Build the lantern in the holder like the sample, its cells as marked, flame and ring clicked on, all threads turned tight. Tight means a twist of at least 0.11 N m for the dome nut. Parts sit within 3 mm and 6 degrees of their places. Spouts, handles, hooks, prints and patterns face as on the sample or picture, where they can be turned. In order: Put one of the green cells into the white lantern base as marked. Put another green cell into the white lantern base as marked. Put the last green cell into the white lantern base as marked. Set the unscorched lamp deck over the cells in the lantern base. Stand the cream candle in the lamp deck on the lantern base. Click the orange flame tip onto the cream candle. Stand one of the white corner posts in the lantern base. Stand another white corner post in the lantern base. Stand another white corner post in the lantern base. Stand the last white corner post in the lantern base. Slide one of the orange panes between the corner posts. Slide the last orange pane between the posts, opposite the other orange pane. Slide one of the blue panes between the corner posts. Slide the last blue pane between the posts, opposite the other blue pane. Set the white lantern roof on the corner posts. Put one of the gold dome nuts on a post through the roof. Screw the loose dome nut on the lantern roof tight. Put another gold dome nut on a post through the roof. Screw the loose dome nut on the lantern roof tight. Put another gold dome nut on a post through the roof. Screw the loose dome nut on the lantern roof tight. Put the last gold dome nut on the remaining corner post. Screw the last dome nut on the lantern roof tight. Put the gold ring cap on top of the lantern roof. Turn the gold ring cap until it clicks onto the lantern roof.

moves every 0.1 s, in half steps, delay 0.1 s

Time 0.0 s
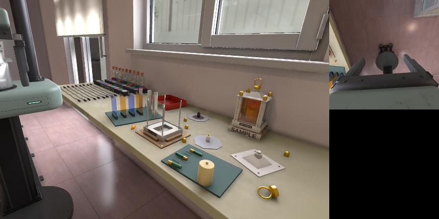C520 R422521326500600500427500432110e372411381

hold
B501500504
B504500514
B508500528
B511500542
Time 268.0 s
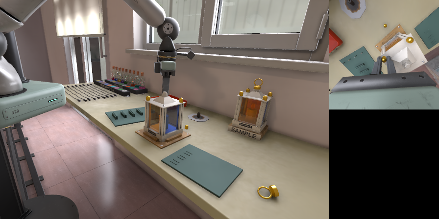C520 R503544415500600500503500400014e428435416

R500500500500610500500e494514539
R500500500500610500500
R500500500500610500500
R500500500500608500500
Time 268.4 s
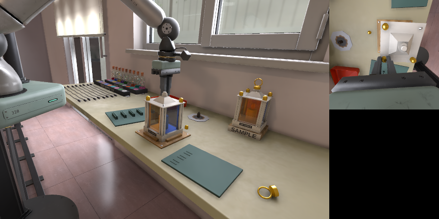C520 R503544415500600500420500440014e426438426

R500500500500608500500
R500500500500610500500e496522541
R500500500500610500500
R500500500500610500500
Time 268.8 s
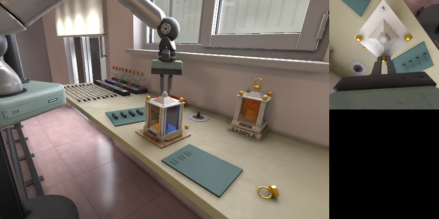C520 R503544416500600500402500519014e425443434

R500500500500610500500
R500500500500608500500
R500500500500600500500
R500500500500562500500
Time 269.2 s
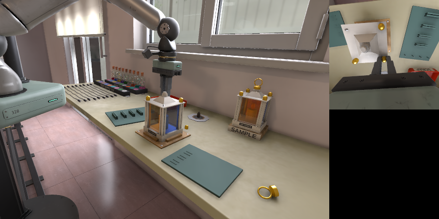C520 R503544416501600500447500585014e425447441

R500500500500522500500
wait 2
R500500500500500500510
R500500500500500500505
Re501506506
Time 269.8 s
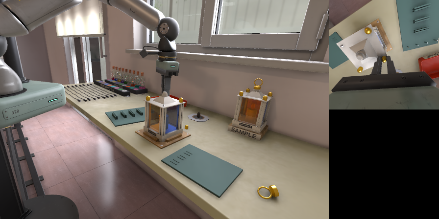C520 R503544416501600500464500593014e425448441

hold
hold
hold
R500500498500492500500
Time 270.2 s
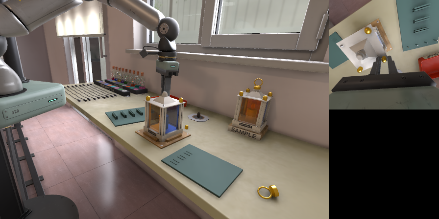C520 R503544416501600500464500593019e425448442

R500500498498454500500
R500500500498412500500
R500500502500394500500
R500498500500390500500
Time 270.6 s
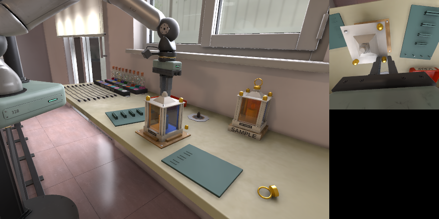C520 R503544416501600500420501560019e425444437

R500500500500390500500e503480469
R500500500500390502500
R500500500500392502500
R500500500500392500500
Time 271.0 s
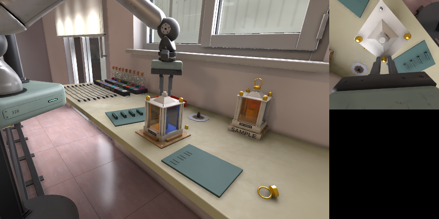C520 R503544415500600500400500491019e426441432

R500500500500390500500
R500500500500390500500
R500498500500390500500e503486469
R500500500500390500500
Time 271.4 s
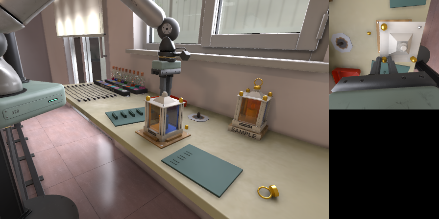C520 R503544415500600500440500420019e427437423

R500500500500392500500
R500500498500392500500
R498500500500390500500
R500500500500390500500
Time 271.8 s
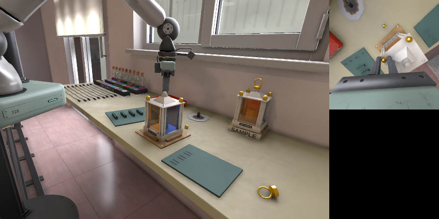C520 R503544415500600500529500404019e428434414

R500500500500390500500e504496471
R500500500500392500500
R500500500500392500500
R502500500500390500500
